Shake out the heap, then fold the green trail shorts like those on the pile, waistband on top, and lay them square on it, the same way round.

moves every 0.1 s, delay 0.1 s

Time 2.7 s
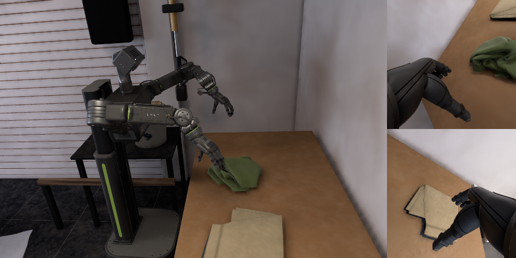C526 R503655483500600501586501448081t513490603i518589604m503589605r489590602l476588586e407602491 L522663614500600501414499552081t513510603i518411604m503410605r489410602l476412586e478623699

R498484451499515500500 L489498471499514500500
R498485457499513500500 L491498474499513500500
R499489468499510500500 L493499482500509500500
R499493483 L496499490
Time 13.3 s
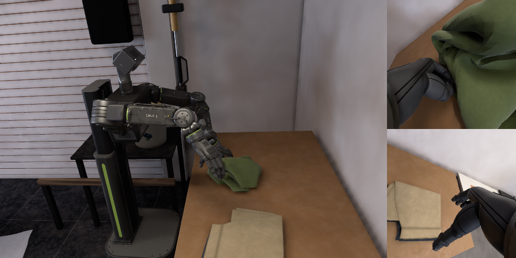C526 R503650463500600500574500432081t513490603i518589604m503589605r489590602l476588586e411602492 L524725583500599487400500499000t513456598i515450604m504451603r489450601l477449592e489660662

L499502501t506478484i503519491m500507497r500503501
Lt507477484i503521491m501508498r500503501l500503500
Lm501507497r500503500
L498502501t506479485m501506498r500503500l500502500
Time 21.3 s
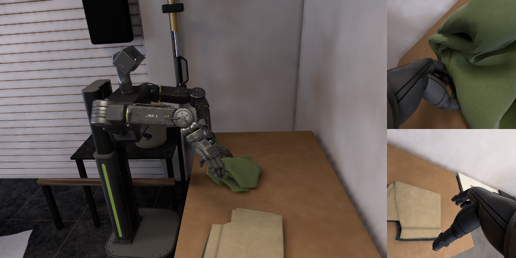C526 R503650463500600500574500432081t513490603i518589604m503589605r489590602l476588586e411602492 L523724583501600496400501504043t513488604i517433605m503432605r490435602l476433592e490652656

L497501502t502478495i500512498m500508499r500504500l500504500
L497501502t501483495i500511498m500508499r500506500l500506500
L497500502t500490497i500508498m500508499r500507500l500507500
L496500501i500506499m500506499r500507500l501507500
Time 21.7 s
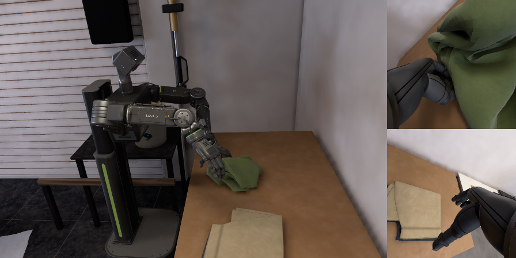C526 R503650463500600500574500432081t513490603i518589604m503589605r489590602l476588586e411602492 L522725583501600496400501504007t514465599i517447603m503442604r490441602l476439592e490652657

L496500501t500498501m500504500r500505500l501505500
L496501501t500497500i500505500m500504500r500504500l500505500
L497502501t500496499m500504500r500503500
L497503501t501493497i500507498m500505499r500504500l500504500
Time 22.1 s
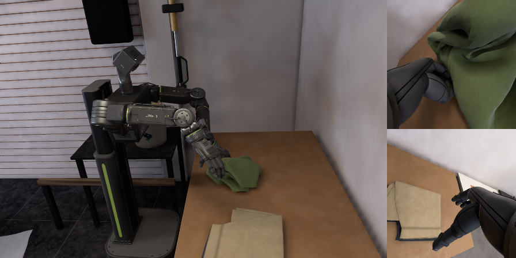C526 R503650463500600500574500432081t513490603i518589604m503589605r489590602l476588586e411602492 L521725583502600496400502504002t514463600i518450604m503447604r490448602l477447592e490653657

L496503501m500505499
L495502501t500492497i499507498m500505499r500503500l500502500
L495502501i499508498l500502500
L496502501t500491497m500505499r500502500
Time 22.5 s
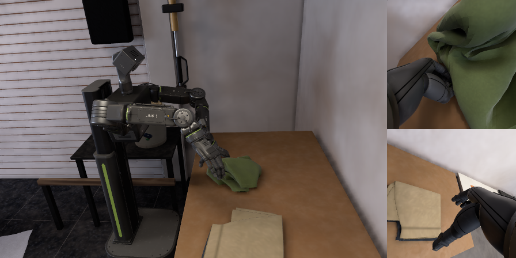C526 R503650463500600500574500432081t513490603i518589604m503589605r489590602l476588586e411602492 L520725583502600496400502504000t514462600i517450604m503449604r490452602l477450592e490653657

L496502502i500509497l500502500
L496502502t501490496i500510497m500505498r500502500
L496502502t501490496m501506498r500502500l500502500
Lt501489495
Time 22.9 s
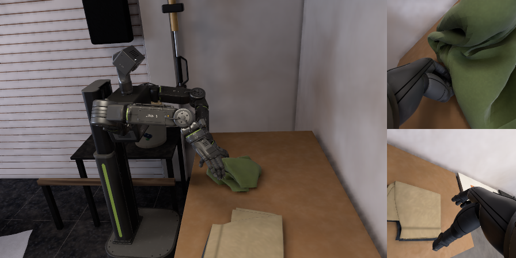C526 R503650463500600500574500432081t513490603i518589604m503589605r489590602l476588586e411602492 L519725583502600496400502504000t514462601i517451604m503450604r490454602l477452592e490653657

L497502501i500511496
Lr500501500l500501500
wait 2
L499497506
L500492511m500506498
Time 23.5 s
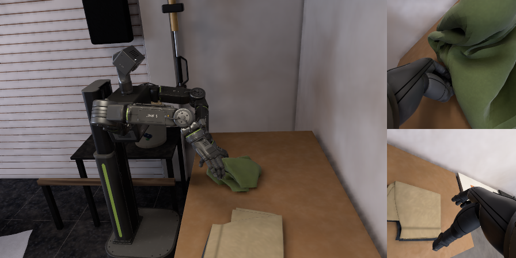C526 R503649463500600500574500432081t513490603i518589604m503589605r489590602l476588586e411602492 L519725583502600496400502504000t515462601i518451605m504451605r490455602l476454592e490653657

L502485515500501500500t500488495
L504480517i499511496r500501500e503479514
L504477518i499512496l500501500e503471512
L505476519t500488494m500503499e502471514
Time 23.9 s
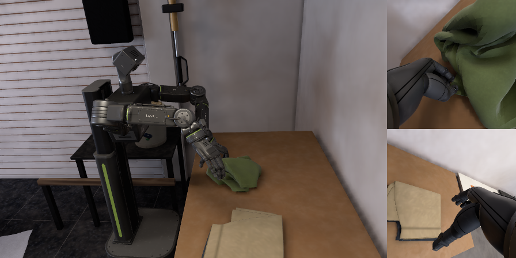C526 R503650463500600500574500432081t513490603i518589604m503589605r489590602l476588586e411602492 L519721587502600496400502505000t515461601i518451605m504454604r490456602l476454592e490650661

L505476518t500487494r500501500l500502500
L506476517i498513496m500503499r500501500
L506478515m500503499
L505481513i499513495r500501500
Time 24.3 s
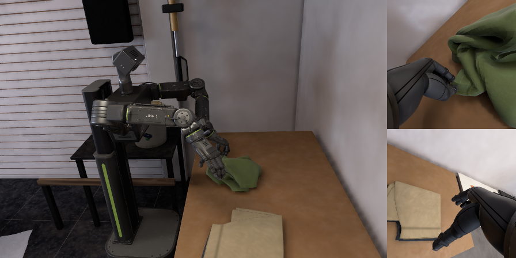C526 R503649463500600500574500432081t513490603i518589604m503589605r489590602l476588586e411602492 L521713593502600496400502505000t515462602i518451605m504455604r490457602l476456592e491641667

L503486509t501486494i500513495m500504499r500501500l501501500
Lt501485493
Lr500501500
Li498514494r500501500l500501500
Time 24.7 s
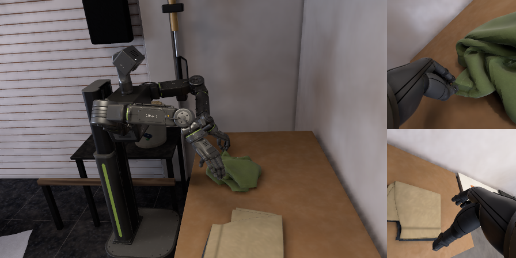C526 R503650463500600500574500432081t513490603i518589604m503589605r489590602l476588586e411602492 L522708596502600496400502505000t515462602i518452606m503456604r490458602l477457592e490638671

hold
Lr500501500
Lt501485493
R499499503t500501500r500499500l500499500 L499498501
R499500508499496498500i500499500m500499500 L500492501500500499500
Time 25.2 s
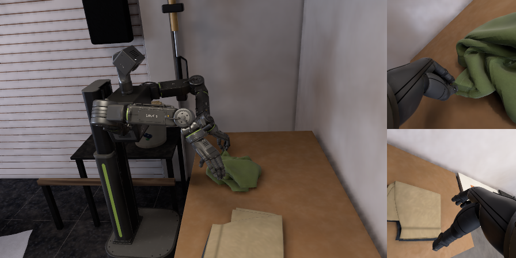C526 R503650463500600500574500432081t513490603i518589604m503589605r489590602l476588586e411602492 L522708596502600496400502505000t514461602i516452606m503457604r490459602l477457592e490638671

R500501514498491497500i500498501m500498500r500498500l500499501 L501484501500501498500m501504498e499488500
R500502519498487495500t500501500l500498501 L502477501501502497500e498478500
R499502521498485495500t500502501i500498501m500498500r500498500l500497502 L502473502501502497500e497472498
R500503523498484494500m500498500l500499500 L502471501500502497500e497475500
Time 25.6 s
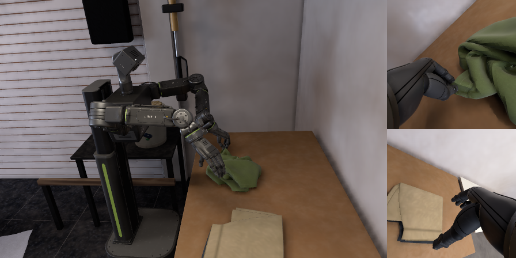C526 R503650466503600499579497438081t513491603i518587605m503588605r490588602l476586587e408604491 L523704596503600497400504506000t514461602i516452606m504456604r490459602l477458592e490634671

R500503524497483494500t500502501i500498500m500497500r500498500l500501500 L502469502500502496500e496477502
R500504526497483494500t500507501i500499500m500499500l501500500 L503468503500502496500
R500503527497482494500t500503500m500498500r500498500l500501499 L503466503501502496500
R500504527498481494500t500504501i500497501m500498500r500498500l500498501 L503464503500502496500e494478505
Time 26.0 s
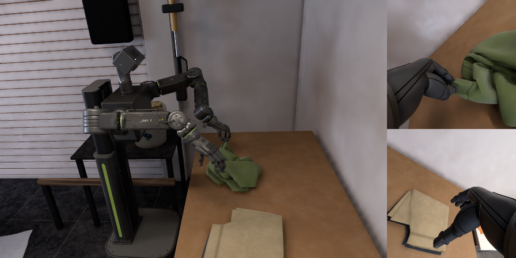C526 R504651474510599497589490455078t513494605i518585605m503585605r490586602l476586587e402608488 L524694597508600497401508509000t514461602i516452606m504457604r490459602l477458592e489626672

R500504528498480493500t500513502i500491502m500495501r500497500l500497502 L503462503500502495500e491469502
R500505529497480493500t500501500i500498500m500499500l500500501 L503460503500502495500e490468503
R500505530497480492500t500511500i500496500m500497500r500497500l500497501 L502458504501502495500e490472505
R500505531498480492500t500493498i500503498l500499500 L502457505500503494500e490477509
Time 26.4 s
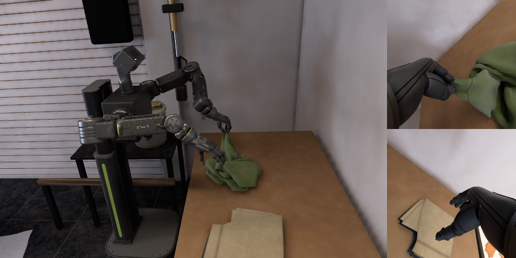C526 R504653483519598497595481477064t513504606i518579607m503582606r490583602l477584588e398616485 L525681597513599497401513511000t514461602i516452606m504457604r490459602l477458592e486617673

R500506531500481492500t500498500i500501500r500498500l500499501 L502456505499504493500e490480512
R501505531501482491500t500511500i500493501m500495500 L502454506498504491500e489481514
R500506531502483491500t500500499i500498500m500499500r500499500e497529495 L501453506497504490500e488483516
R500505532503484491500t500508500i500495500m500498500e497524497 L501452507497504490500e488484517
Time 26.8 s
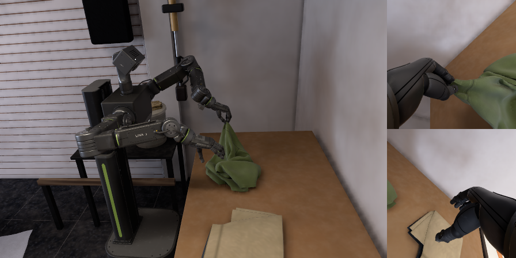C526 R504655493528596501596472499062t513504606i518579606m503579605r490580602l477581590e396627482 L527666599521598496403521515000t514461602i516452606m504457604r490459602l477458592e482609677

R500505532504484491500t500493499i500505499m500501500r500499500l500499500e497515498 L501452508496505490500e487485518
R500505533504484490500t500493499i500502499e498510499 L501451509496505489500
R500506532504484490500t500493499r500499500l500499501 L501451509496505489500
R500506531503485490500l500498501 L502450510497504489500
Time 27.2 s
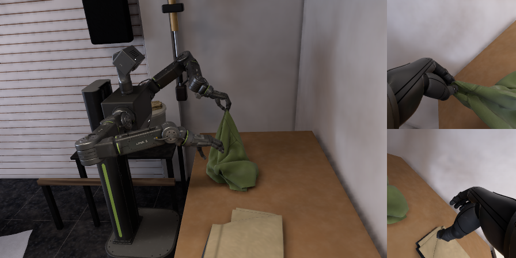C526 R505657504537592512591461516062t513504605i518578606m503578605r490580602l477580590e394632481 L527650601532594492408533519000t514461602i516452606m504457604r490459602l477458592e477603683

R501506530503485491500t500501500i500499500r500499500l500499501 L501450510497504490500
R501506530504485491500t500501500m500499500 L501451511496504490500e487491518
R501506530504485491500t500501500m500500499r500499500 L501452511496504490500e486491517
R500506529503486491500m500499500 L501452511496504489500e487492516
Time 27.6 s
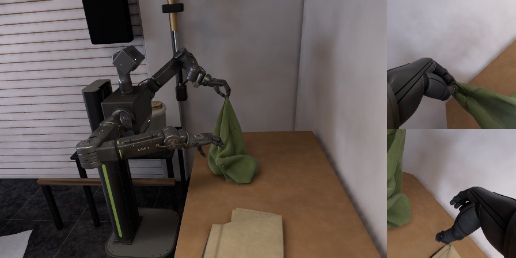C526 R505659515544587523582451530064t513502605i518578605m503579605r490579602l477579590e395636481 L529633603543589487414545523000t514461602i516452606m504457604r490459602l477458592e472600689

R500506529503486492500i500499500r500499500 L501453511497504490500e488494515
R501505528503486492500m500499500 L501454511497504490500e489495514
R501505527503486492500r500499500l500499500 L501455512497504491500e489496513
R501505525503487492500m500499500 L501457512497504491500e490496512
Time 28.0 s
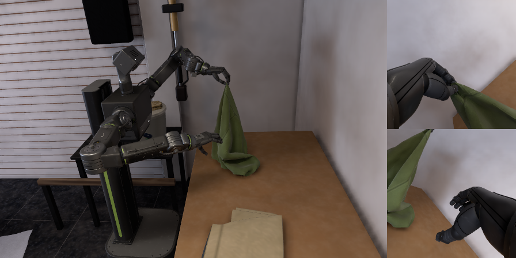C526 R505661525547581534571442540063t513502605i518577605m503578605r490578602l477579590e397642480 L529617607553583482421556525000t514461602i516452606m504457604r490459602l477458592e468597695

R500505524503488493500i500499500r500499500 L500458512497504491500e490497511
R500505523503489493500t500501500m500499500 L500460511497504492500e491497510
R500504523502489494500t499500500r500499500 L500462511497503492500
R500504521502490494500t500501500m500499500 L500463510497503493500
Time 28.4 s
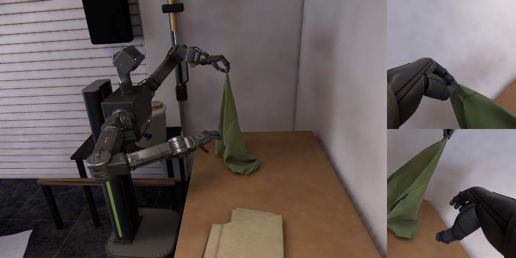C526 R506663533548575544559434547062t513502605i518576605m503577605r490577602l477578590e401652481 L530602610560577477428564527000t514461602i516452606m504457604r490459602l477458592e464596699

R500504519502491494500 L500467509498503493500
R500503513502494496500 L499477507
L499488504
L499495502499500499500
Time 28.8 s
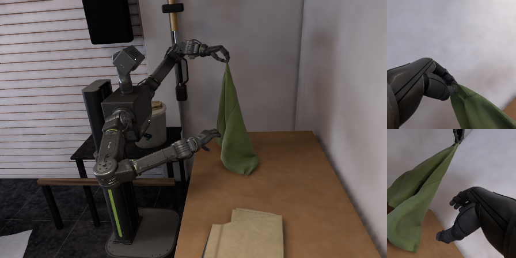C526 R506664540548571552549429551060t512503605i518576605m503576605r490576602l477578590e405660483 L531591613564572473434570528000t514461602i516452606m504457604r490459602l477458592e462596701

L499498501
hold
hold
hold
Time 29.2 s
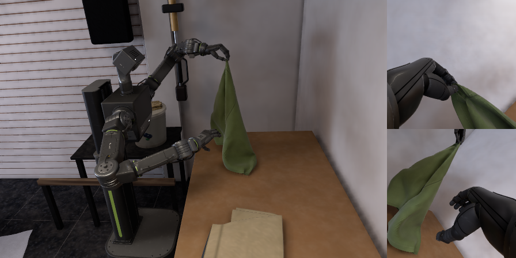C526 R506665540548570552548429551060t513503605i518576605m503576605r490576602l477578590e405661483 L531590613565571473435571528000t514461602i516452606m504457604r490459602l477458592e462596701

hold
hold
hold
hold
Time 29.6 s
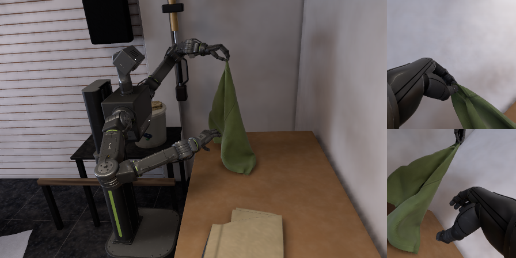C526 R506665540548570552548429551060t513503605i518576605m503576605r490576602l477578590e405661483 L531590613565571473435571528000t514461602i516452606m504457604r490459602l477458592e462596701

hold
hold
hold
hold
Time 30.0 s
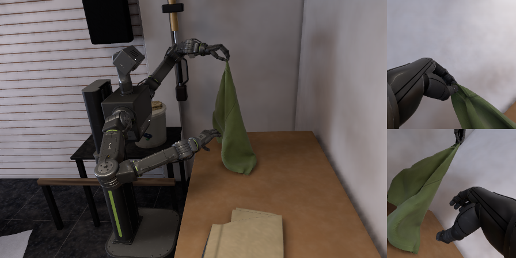C526 R506665540548570552548429551060t513503605i518576605m503576605r490576602l477578590e405661483 L531590613565571473435571528000t514461602i516452606m504457604r490459602l477458592e462596701

hold
hold
hold
hold
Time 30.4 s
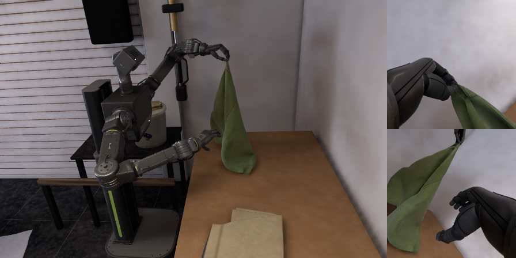C526 R506665540548571552548429551060t513503605i518576605m503576605r490576602l477578590e405661483 L531590613565571473435571528000t514461602i516452606m504457604r490459602l477458592e462596701

hold
hold
hold
hold
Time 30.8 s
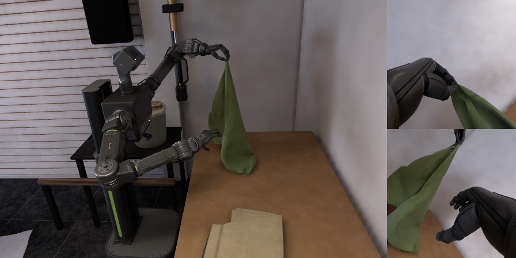C526 R506665540548570552548429551060t513503605i518576605m503576605r490576602l477578590e405661483 L531590613565571473435571528000t514461602i516452606m504457604r490459602l477458592e462596701

hold
hold
hold
hold
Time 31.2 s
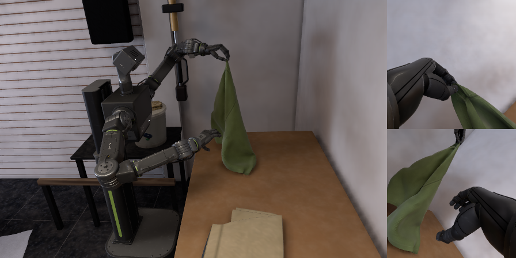C526 R506665540548570552548429551060t513503605i518576605m503576605r490576602l477578590e405661483 L531590613565571473435571528000t514461602i516452606m504457604r490459602l477458592e462596701

hold
hold
hold
hold
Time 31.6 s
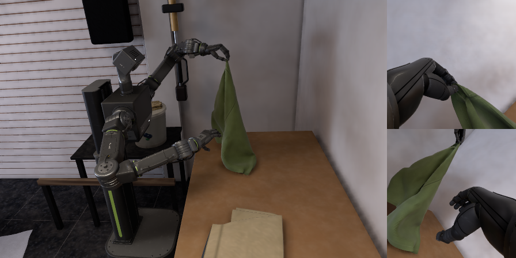C526 R506665540548570552548429551060t513503605i518576605m503576605r490576602l477578590e405661483 L531590613565571473435571528000t514461602i516452606m504457604r490459602l477458592e462596701

hold
hold
hold
hold
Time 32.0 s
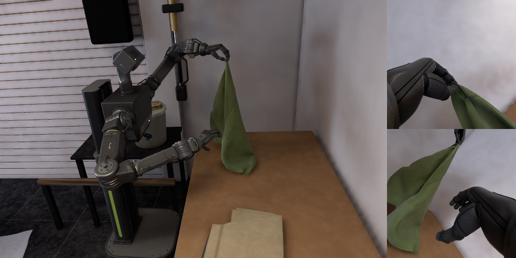C526 R506665540548570552548429551060t513503605i518576605m503576605r490576602l477578590e405661483 L531590613565571473435571528000t514461602i516452606m504457604r490459602l477458592e462596701

hold
hold
hold
hold
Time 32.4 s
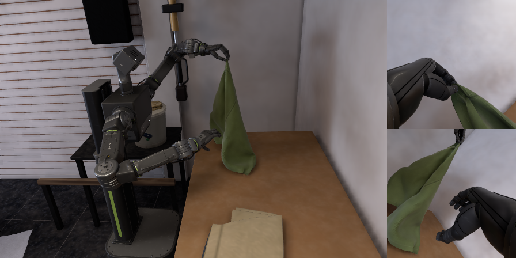C526 R506665540548570552548429551060t513503605i518576605m503576605r490576602l477578590e405661483 L531590613565571473435571528000t514461602i516452606m504457604r490459602l477458592e462596701

hold
hold
hold
hold
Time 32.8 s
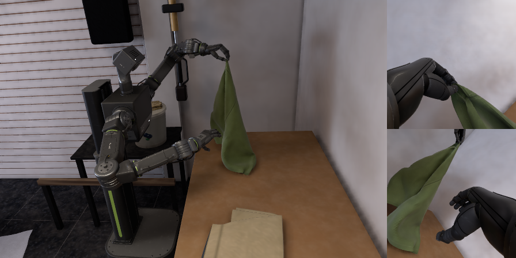C526 R506665540548570552548429551060t513503605i518576605m503576605r490576602l477578590e405661483 L531590613565571473435571528000t514461602i516452606m504457604r490459602l477458592e462596701

hold
hold
hold
hold
